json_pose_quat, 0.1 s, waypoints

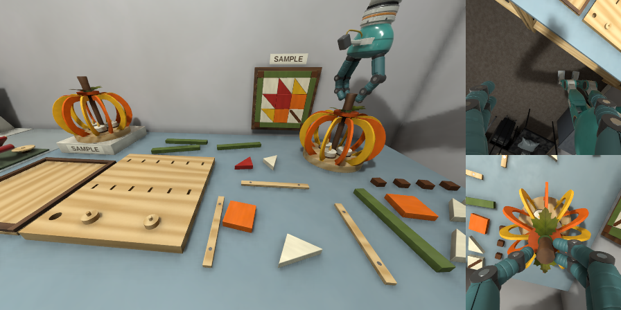R 456 -523 179, -1 -1 -100, 98 -18 -1, 26, tips 0 -22 146, 12 21 146, -12 21 147. L 299 371 317, 1 0 -100, 0 -100 0, 126, tips 0 75 145, 12 -74 147, -12 -74 147. Base. Head -25 29. Camera 190 -39 237, 79 -37 -48, -43 -90 0
{"right": {"position": [0.456, -0.523, 0.179], "rotation": [0.001, 0.769, 0.639, -0.007], "gripper": 0.026, "thumb": [0.000, -0.022, 0.146], "index": [0.012, 0.021, 0.146], "middle": [-0.012, 0.021, 0.147]}, "left": {"position": [0.299, 0.371, 0.317], "rotation": [0.001, 1.000, 0.001, 0.003], "gripper": 0.126, "thumb": [0.000, 0.075, 0.145], "index": [0.012, -0.074, 0.147], "middle": [-0.012, -0.074, 0.147]}, "base": [0.000, 0.000, 0.000], "head": [-0.441, 0.499]}

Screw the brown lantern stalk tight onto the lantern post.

{"right": {"position": [0.456, -0.524, 0.179], "rotation": [-0.001, 0.501, 0.865, -0.008], "gripper": 0.025, "thumb": [0.000, -0.021, 0.145], "index": [0.012, 0.020, 0.147], "middle": [-0.012, 0.022, 0.147]}, "left": {"position": [0.299, 0.370, 0.317], "rotation": [0.001, 1.000, 0.001, 0.000]}, "head": [-0.447, 0.499]}
